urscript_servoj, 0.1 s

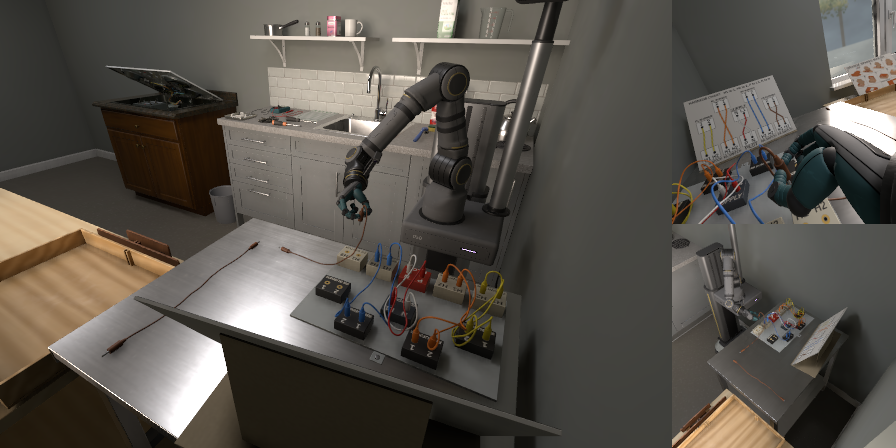R joints 30 7 -16 129 94 58 -60, 454 -123 247, 46 76 -47, 86 -51 0, 1, tips 14 29 90, 16 47 91, 6 38 52. Torso joints 549. Base. Camera 1102 143 621, -78 -40 -49, -47 88 1
servoj([0.5167, 0.1293, -0.2786, 2.2571, 1.6402, 1.0147, -1.0416])
rq_move(251)
set_thumb([0.014, 0.029, 0.090])
set_index([0.016, 0.047, 0.091])
set_middle([0.006, 0.038, 0.052])
set_torso([0.549])
set_base([0.000, 0.000, 0.0000])

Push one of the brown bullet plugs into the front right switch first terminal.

servoj([0.5360, 0.3262, -0.2691, 2.2619, 1.7531, 1.0886, -1.2528])
rq_move(254)
set_thumb([0.016, 0.042, 0.083])
set_index([0.018, 0.034, 0.083])
set_base([0.000, 0.000, -0.0001])
